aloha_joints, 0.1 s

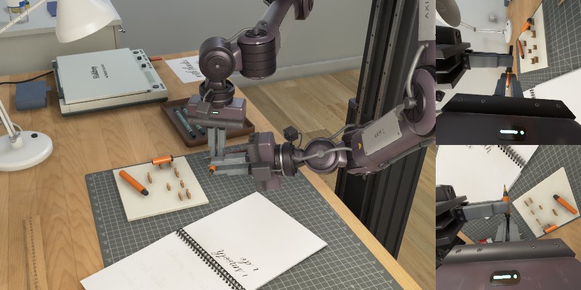R joints -9 3 -51 96 68 -85 103, 286 -26 878, 0 0 -100, 87 -50 0, 5. L joints 6 27 -103 75 67 2 -50, 297 14 872, 84 -49 -23, -20 11 -97, 10. Torso joints 921. Base. Camera 562 778 1432, -28 -80 -53, -95 33 0
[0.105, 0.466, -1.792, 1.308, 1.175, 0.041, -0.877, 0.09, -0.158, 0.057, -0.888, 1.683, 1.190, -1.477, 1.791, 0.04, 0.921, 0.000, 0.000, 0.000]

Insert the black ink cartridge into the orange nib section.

[0.104, 0.471, -1.790, 1.308, 1.175, 0.044, -0.873, 0.00, -0.163, 0.052, -0.883, 1.682, 1.190, -1.472, 1.791, 0.00, 0.921, 0.000, 0.000, 0.000]
